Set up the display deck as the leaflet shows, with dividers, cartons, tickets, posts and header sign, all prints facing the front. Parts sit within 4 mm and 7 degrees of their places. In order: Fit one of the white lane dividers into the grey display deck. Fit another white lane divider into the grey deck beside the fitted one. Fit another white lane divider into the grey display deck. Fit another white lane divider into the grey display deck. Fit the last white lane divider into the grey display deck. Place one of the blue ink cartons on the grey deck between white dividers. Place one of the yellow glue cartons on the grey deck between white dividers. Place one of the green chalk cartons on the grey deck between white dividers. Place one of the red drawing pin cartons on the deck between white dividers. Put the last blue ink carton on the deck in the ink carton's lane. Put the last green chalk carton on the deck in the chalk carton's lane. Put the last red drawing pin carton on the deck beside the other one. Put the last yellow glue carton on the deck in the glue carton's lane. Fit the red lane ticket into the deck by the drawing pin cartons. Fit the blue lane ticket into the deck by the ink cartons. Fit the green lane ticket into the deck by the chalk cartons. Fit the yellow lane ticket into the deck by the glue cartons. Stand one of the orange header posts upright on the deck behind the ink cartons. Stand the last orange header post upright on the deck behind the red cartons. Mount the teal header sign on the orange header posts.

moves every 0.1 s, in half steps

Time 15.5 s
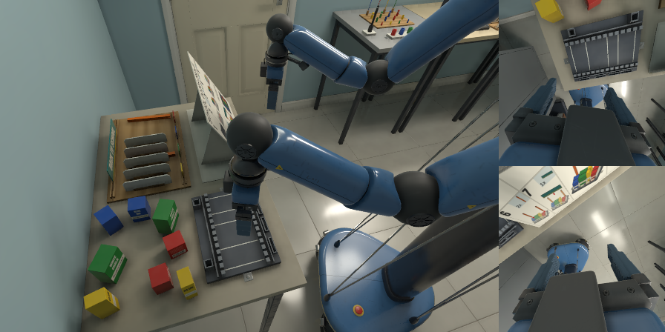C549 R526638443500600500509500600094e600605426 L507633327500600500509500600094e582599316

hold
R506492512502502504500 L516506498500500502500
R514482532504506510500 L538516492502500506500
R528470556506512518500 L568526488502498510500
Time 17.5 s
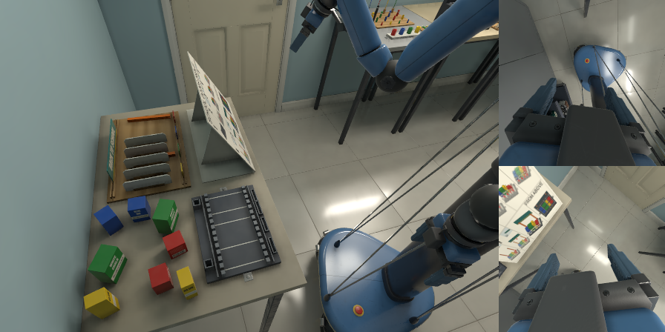C549 R549610490464590525542491590094e617610438 L613653309498600500509500600094e691600307

L558508490
L534504494
L512502498500500498500
L500500498
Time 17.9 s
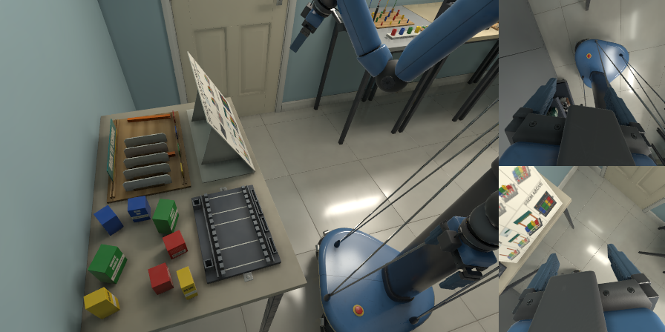C549 R549610490464590525542491590094e617610438 L619654309500600500510500600094e699593309

hold
hold
B501499503
B504496510
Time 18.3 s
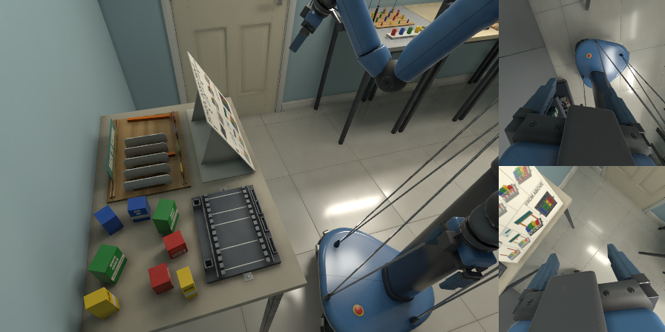C549 R548610489464590525542491591094e617610438 L619654308500600500509500600094e699593310

B509493520
B513489529
B517486538
B521483547
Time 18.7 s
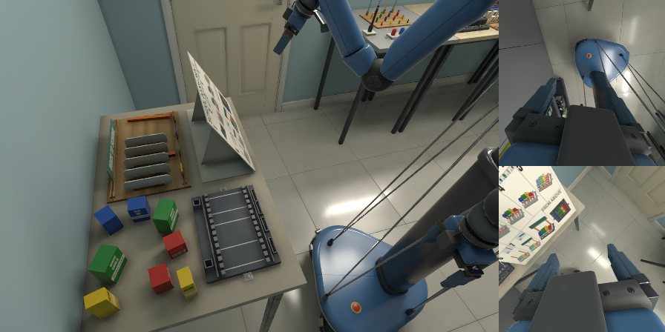C549 R530610483462590521532491594094e606610439 L619654310500600500499500600094e698593318

B525480555
B528478561
B530477567
B532476572
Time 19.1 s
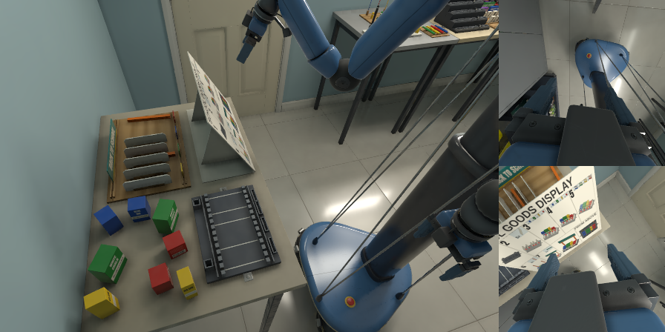C549 R496610465458590513513492599094e580610438 L617654314500600500479500598094e694593336

B533474575
B535473577
B535473578
B535473578
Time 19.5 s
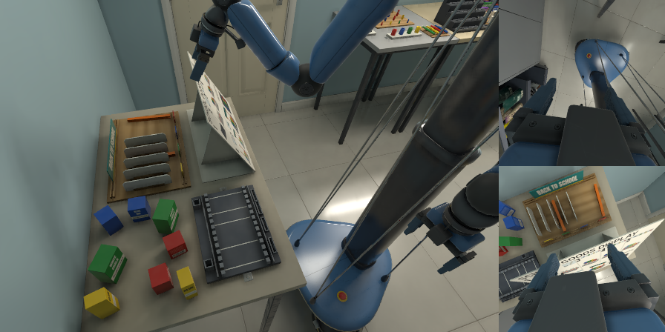C549 R460610435456590503489492599094e549610429 L614654317500600500456500590094e684593357

B535474576
B534475574
B531476570
B528477565
